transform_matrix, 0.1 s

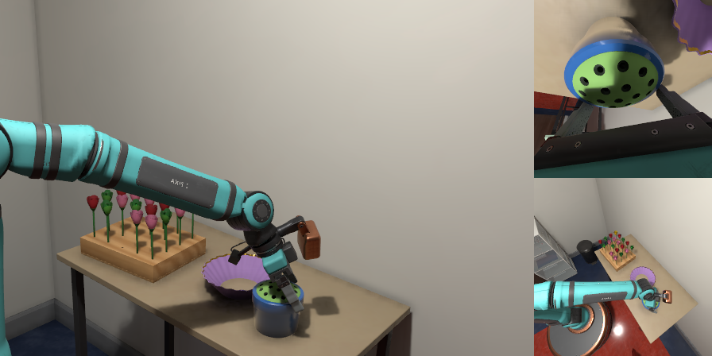R 542 -429 88, 22 -45 -87, 90 43 0, 110. Base. Camera -539 -761 735, 88 34 -32, 38 -93 6
matrix: -0.376 0.901 0.215 0.542 0.781 0.433 -0.450 -0.429 -0.499 -0.001 -0.867 0.088; gripper: 0.110
base: 0.000 0.000 0.000

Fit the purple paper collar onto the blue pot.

matrix: -0.398 0.890 0.224 0.541 0.781 0.457 -0.426 -0.423 -0.482 0.005 -0.876 0.137
